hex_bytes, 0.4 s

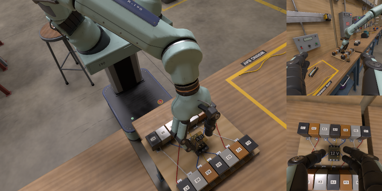R 98 537 210, 19 91 -37, -87 -1 -49, 50, tips 0 -37 177, 15 35 178, -15 35 178. L 317 309 706, -21 15 -97, -97 9 22, 152, tips 0 92 177, 15 -91 178, -15 -91 178. Camera 1513, -11 81 58, 99 13 0

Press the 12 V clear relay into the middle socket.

83D8125968008008009148007CB80480082D80380082D803800800801800800800000800800800800800800800800800
